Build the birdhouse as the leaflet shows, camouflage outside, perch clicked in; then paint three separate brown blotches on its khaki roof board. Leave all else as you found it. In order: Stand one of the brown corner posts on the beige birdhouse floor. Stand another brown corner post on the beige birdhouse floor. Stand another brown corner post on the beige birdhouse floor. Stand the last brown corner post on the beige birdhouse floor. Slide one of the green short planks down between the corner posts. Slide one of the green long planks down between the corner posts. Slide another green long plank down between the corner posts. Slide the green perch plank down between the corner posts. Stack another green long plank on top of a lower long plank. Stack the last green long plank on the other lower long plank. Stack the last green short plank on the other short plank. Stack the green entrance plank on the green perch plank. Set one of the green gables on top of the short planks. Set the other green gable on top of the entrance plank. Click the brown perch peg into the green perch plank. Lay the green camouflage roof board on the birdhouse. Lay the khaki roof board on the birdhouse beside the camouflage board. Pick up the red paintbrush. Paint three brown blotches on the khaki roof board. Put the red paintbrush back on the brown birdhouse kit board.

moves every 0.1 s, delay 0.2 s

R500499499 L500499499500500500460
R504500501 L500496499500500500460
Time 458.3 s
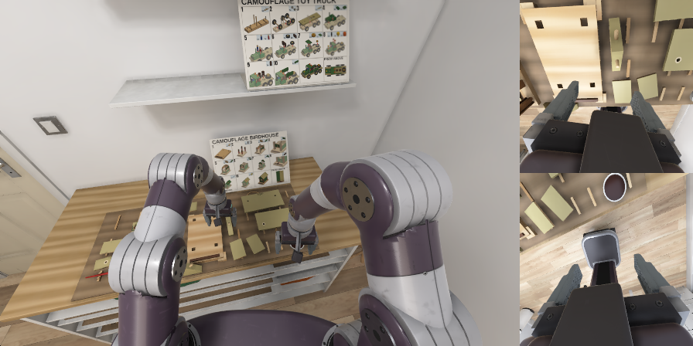C543 R528662326500600500600500499094e538546289 L461685365500600499600500499094e458573322

R510500504 L500491498500500500460
R520501509 L500482493500500500481
R532501516 L499473486
R543502522 L497467477
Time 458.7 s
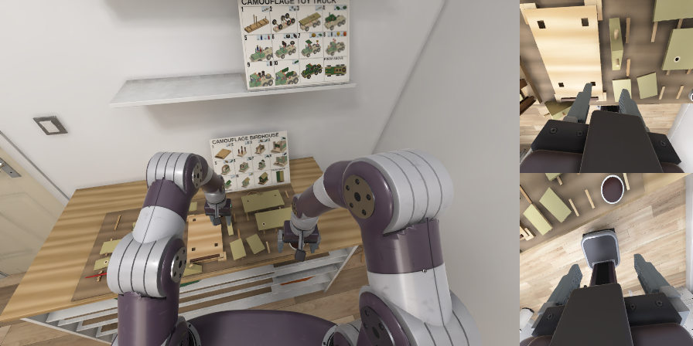C543 R532662328500600499600500499094e539547289 L461683364500600499600500499040e458572322

R551503526 L495466469
R554503527501500499500 L495471467500500500500
R552503526 L496479472
R543502522 L497488481
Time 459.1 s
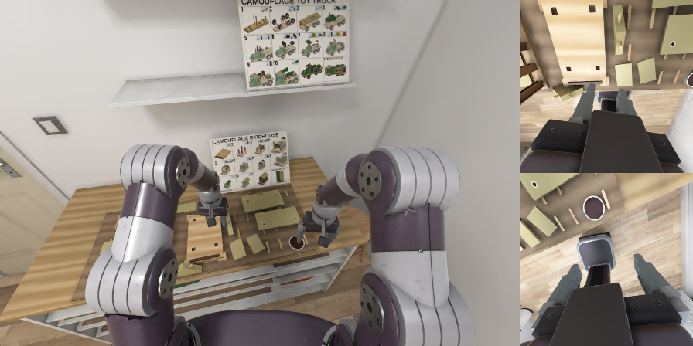C543 R550664338499600499600501499094e547549296 L459669354500600500600500499040e456560311

R531501517 L498495491
R519500510 L498498496
R508499504
R502499500
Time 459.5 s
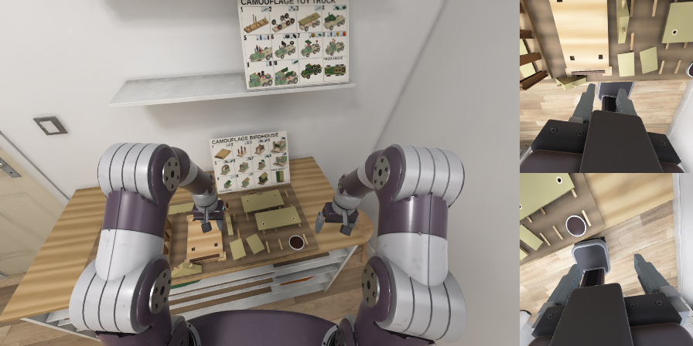C543 R566665346499600499600501499094e556553302 L458665348500600500600500499040e455554304

hold
hold
hold
hold
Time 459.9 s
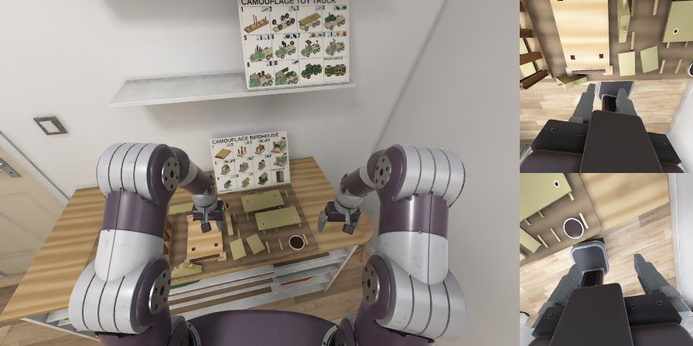C543 R568665347500600500600500499094e557554303 L458665348500600500600500499040e455554304

hold
hold
R499498498 L500498498
hold
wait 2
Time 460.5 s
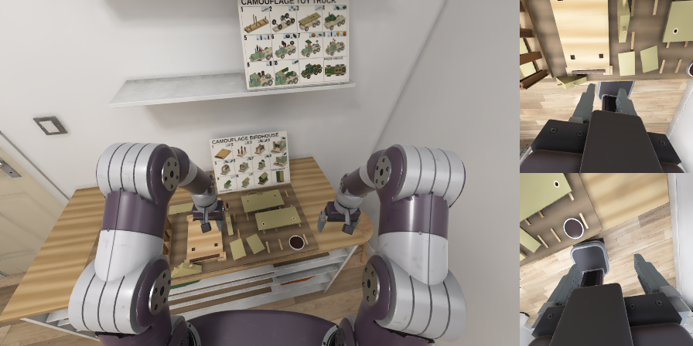C543 R568665347500600500600500499094e557554303 L458665348500600500600500499040e455554303

B501501501
B505507506
B513518514
B521529522
B528539530
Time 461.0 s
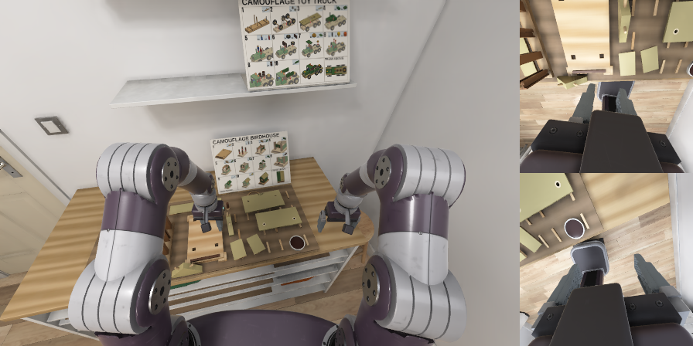C543 R567665347500600500600500499094e556554303 L457665348500600500600500499040e454553304

B533546536
B535549538
B534548537
B531544535
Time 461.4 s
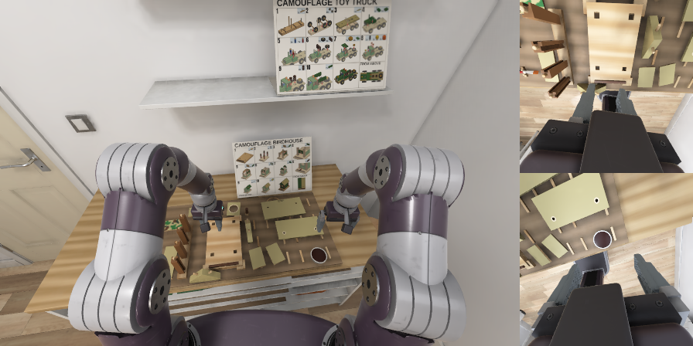C543 R567665347500600500600500499094e556554303 L457665348500600500600500499040e454554304

B527538530
B521529522
B512517513
hold
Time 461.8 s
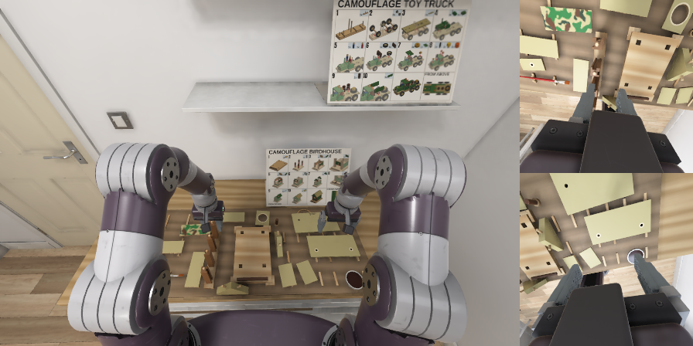C543 R568665346500600500600500499094e558554301 L458665347501600500600499499040e456553302

hold
hold
hold
L497501502500500500500
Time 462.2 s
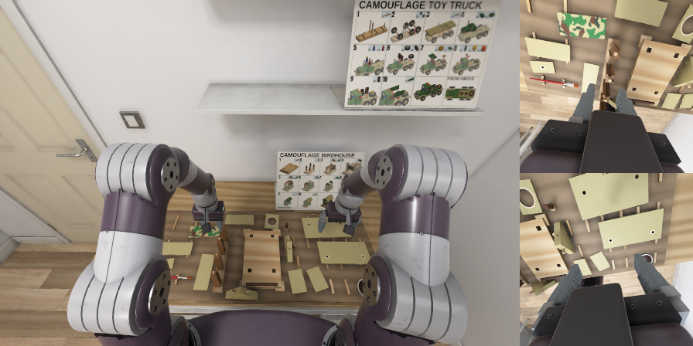C543 R568665346500600500600500499094e558554302 L458665347500600500600500499040e456553303

L497501501
hold
hold
hold
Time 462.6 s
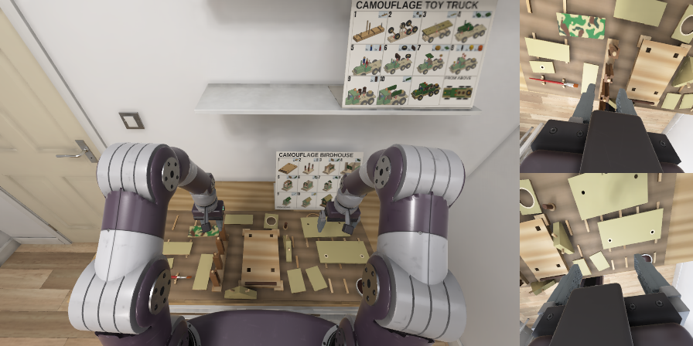C543 R568665346500600500600500499094e558554302 L458665348500600500600500499040e456554303

hold
L500504504
L501509511
L503517519
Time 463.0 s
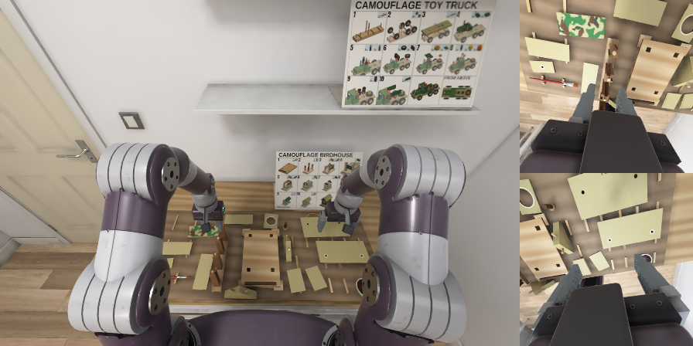C543 R568665347500600500600500499094e557554303 L458665348500600500600500499040e455553304

L504522525500499500500
L504522525
L503518521
L501511512
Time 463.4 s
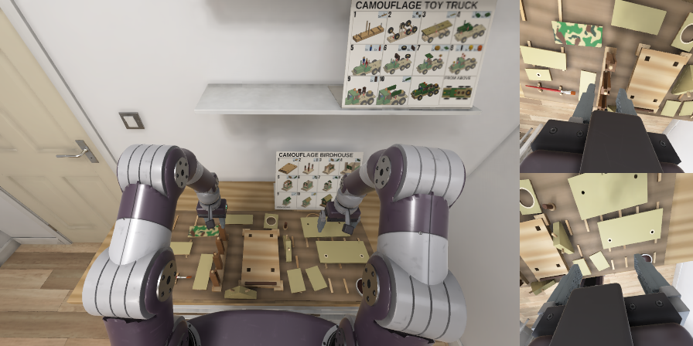C543 R568665347500600500600500499094e557554303 L459672355500600499600500500040e456560312

L500504504
hold
L500499500
hold
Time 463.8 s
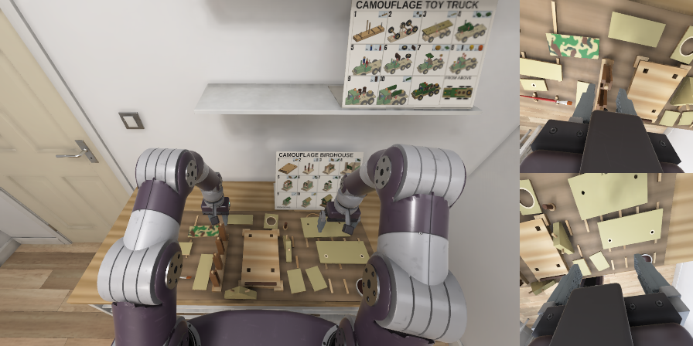C543 R568665346500600500600500499094e557554302 L460677361500600499600500500040e457566317

hold
L500503499
L500507499
L500513499
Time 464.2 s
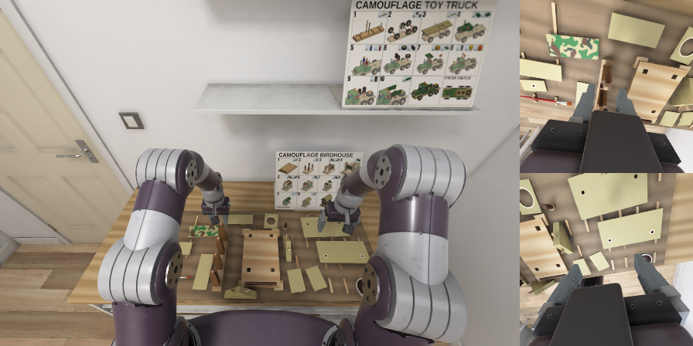C543 R568665346500600500600500499094e557554302 L460677362500600499600500500040e457566317

L499519500
L499521500
L500518500501499500500
L500512499
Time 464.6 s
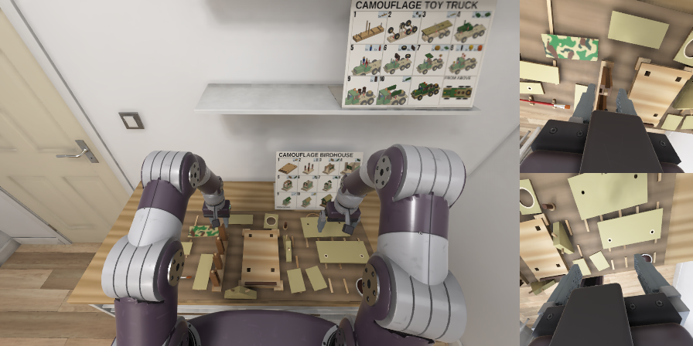C543 R568665346500600500600500499094e557554303 L460683362500600499600500500040e457570320

L500507498500500500460
hold
hold
hold
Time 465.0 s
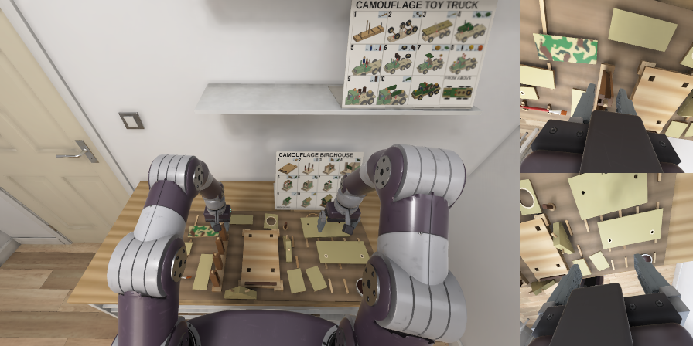C543 R568665346500600500600500499094e557554302 L460689362500600499600500501038e457574322

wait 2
L499496499
L499490499
L501484499500499500500
L506479500500495500500
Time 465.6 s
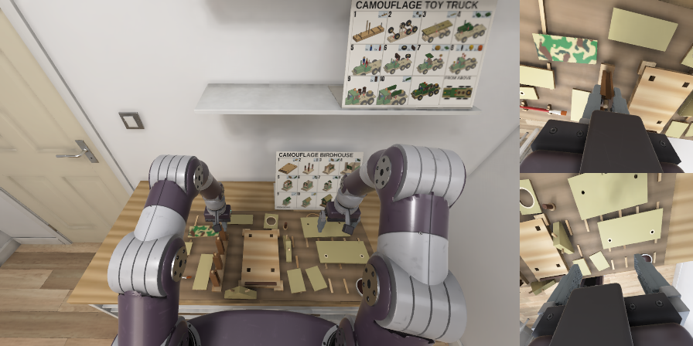C543 R568665346500600500600500499094e557554302 L460689362500600499600500501021e457574322

L513478500501489500500
L525484501500480500500
L535491502500471500500
L544497502500463500500
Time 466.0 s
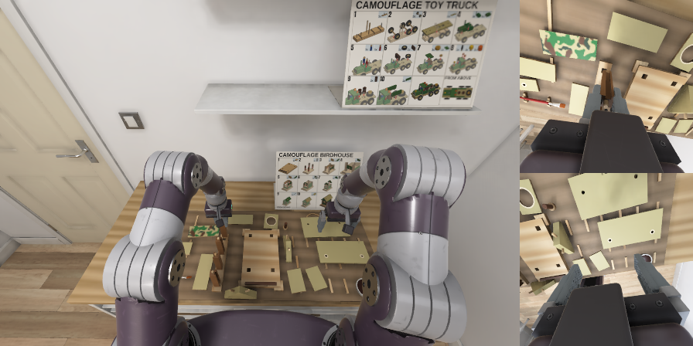C543 R568665346500600500600500499094e557554302 L461682362500600500600500506021e459569319

L550500502500458499500
L552501501501457499500
L551501501501457499500
L551502502501457498500
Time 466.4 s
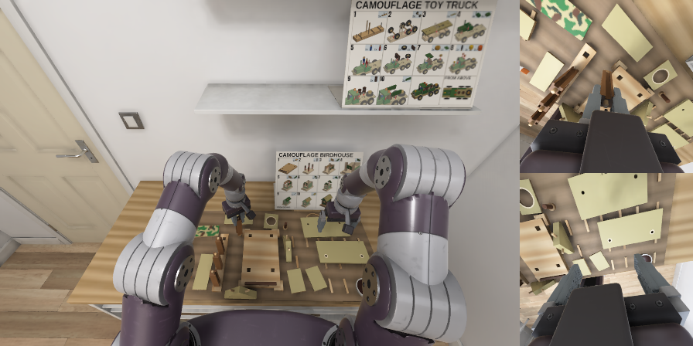C543 R568665346500600500600500499094e557554302 L480679363499600499582501558021e469570318

L550503502501458498500
L543504501501463499500
L534505501501471499500
L522505501501481499500
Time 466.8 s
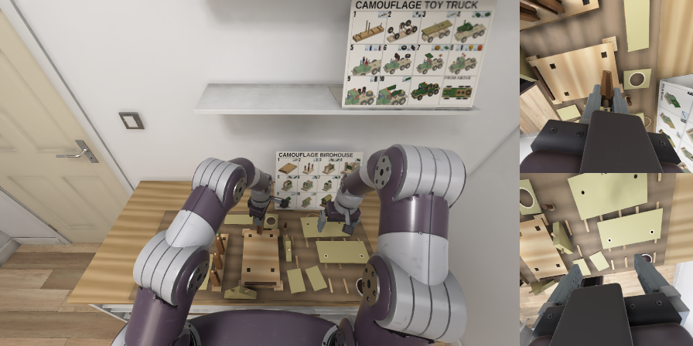C543 R568665346500600500600500499094e557554302 L502680365499600500531501595021e481575319

L511504500500490499500
L504501499500496499500
L500500499
hold
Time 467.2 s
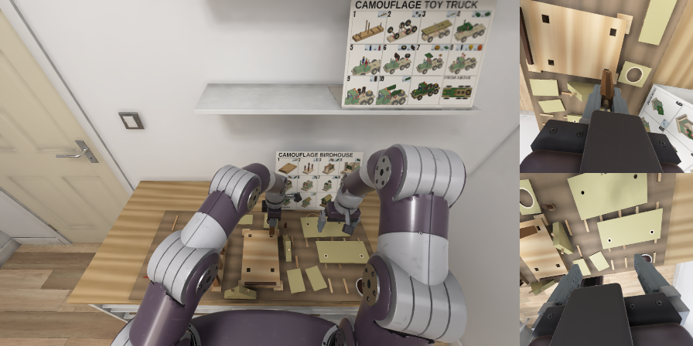C543 R567665346500600500600500499094e557554302 L513683365499600500500500600021e487580319

hold
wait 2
L498499499
R498499499
hold
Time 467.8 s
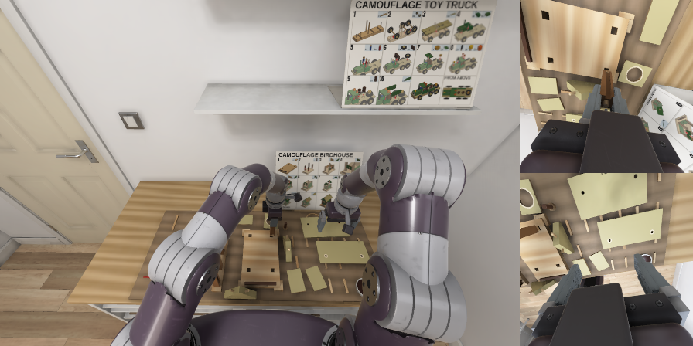C543 R568665346500600500600500499094e557554302 L513683365500600500500500600021e487580319

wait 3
L498499499
L498500499
L498501499
L498502499
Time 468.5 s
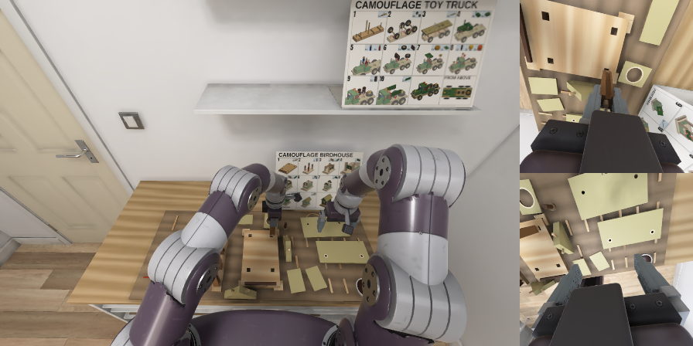C543 R567665346500600500600500499094e557554302 L513683365500600500500500600021e487580319

L498503499
L498504499
L499504499
L499503499
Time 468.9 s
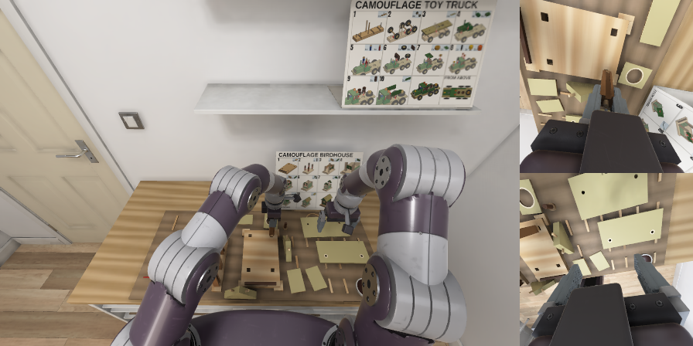C543 R567665346500600500600500499094e557554302 L512684365500600500500500600021e487581319

L499502499
hold
hold
hold
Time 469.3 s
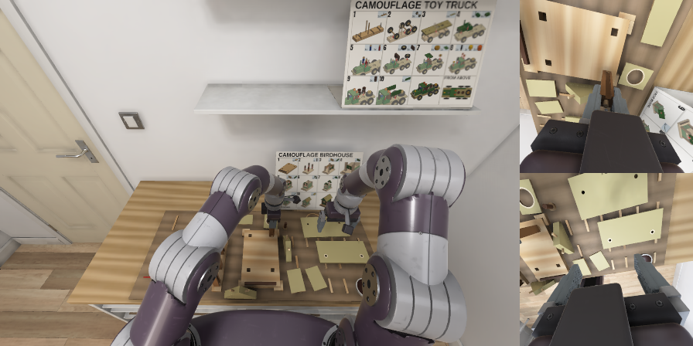C543 R567665346500600500600500499094e557554303 L512686365500600500500500600021e487582320

L499500499
L499501499
L499503499
L499505499
L499505499
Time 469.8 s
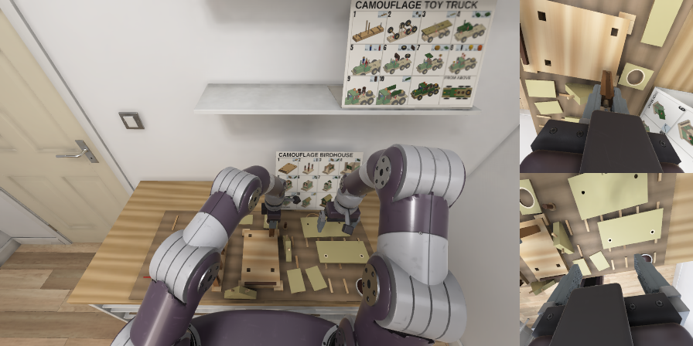C543 R567665346500600500600500499094e557554302 L512686365500600500500500600021e487582320

L499503499500500500519
L499501499
hold
hold
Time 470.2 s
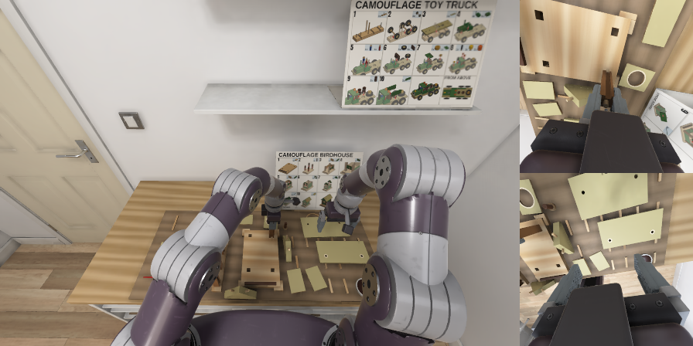C543 R567665346500600500600500499094e557554302 L512688365500600500500500600023e487584320

hold
L499496499
L499491499
L499482499
L499474498
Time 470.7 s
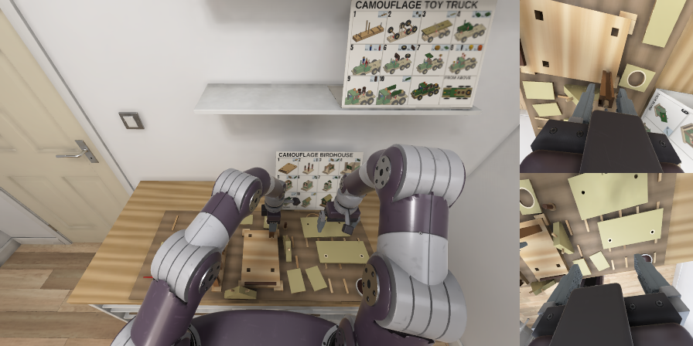C543 R567665346500600500600500499094e557554302 L512688365500600500500500600040e487584320

L498467498
L495465496
L486471491
L476481485
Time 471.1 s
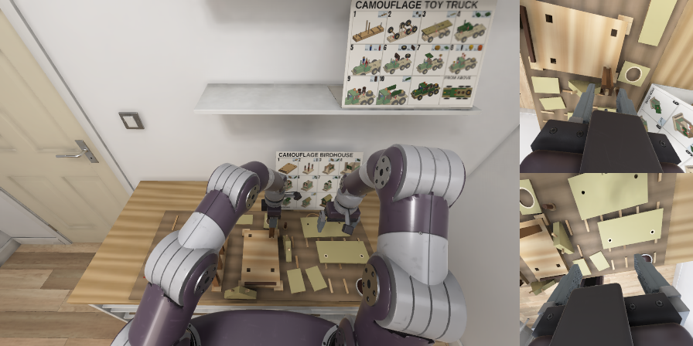C543 R567665346500600500600500499094e557554302 L512678365500600500500500600040e486577317

L464493477
L455502471
L450506468
L448508466
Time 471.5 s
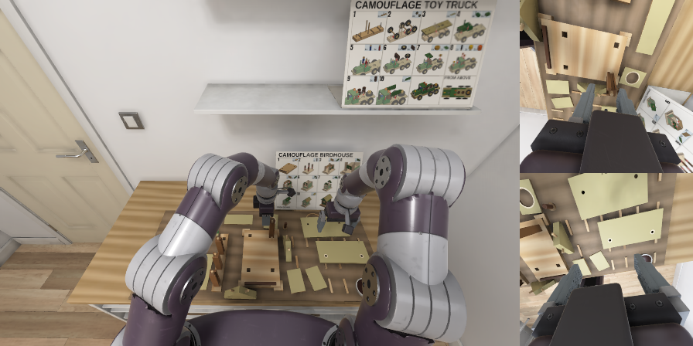C543 R567665346500600500600500499094e557554302 L505670361500600500500500600040e479566312

L447509465
L448510466
L450509468
L454508470
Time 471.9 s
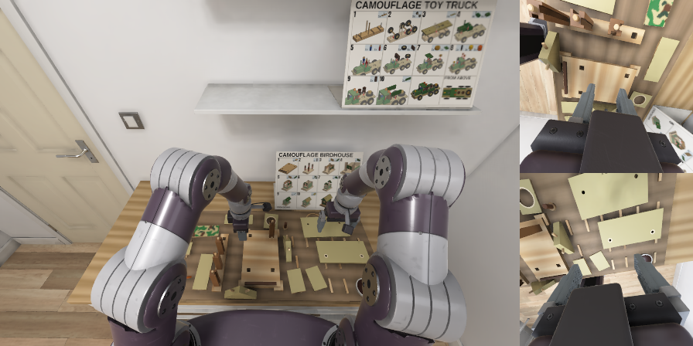C543 R567665347500600500600500499094e557554303 L481673345501600500500500600040e469559306

L464506476
L476505483
L487502491
L495501496
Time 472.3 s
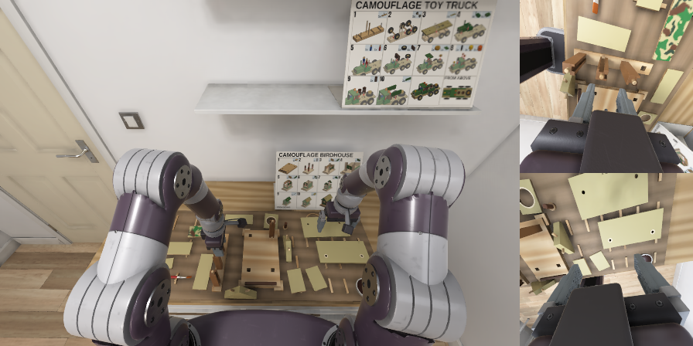C543 R567665347500600500600500499094e557554303 L463677333501600500500500600040e459556303

hold
L499499499
hold
hold
